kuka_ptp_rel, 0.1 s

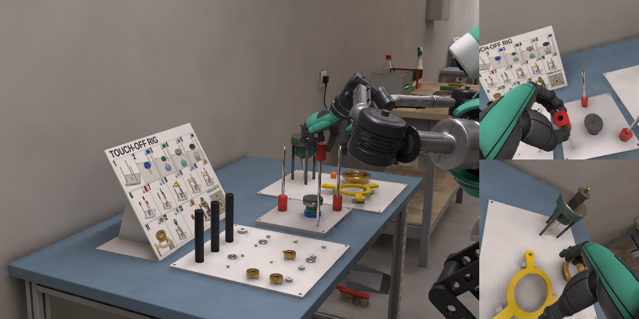R joints 91 67 -79 125 -127 96 -92, 487 -262 137, 0 0 -100, 83 -56 0, 96, tips 15 -12 123, 21 106 124, 4 106 125, -13 107 122, -28 104 102. L joints 111 59 -85 130 69 -73 93, 471 87 235, 8 -39 -92, -98 -18 -1, 20, tips 15 -30 124, 24 -64 125, 6 -65 125, -10 -42 56, -22 -42 51. Torso joints 225. Base. Camera -87 1592 587, 46 -86 -24, -88 -47 1

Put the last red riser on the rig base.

L: PTP_REL {A1 -0.14, A2 0.03, A3 -0.09, A4 0.00, A5 -0.18, A6 0.12, A7 0.02}
L: GRIP(5.2)
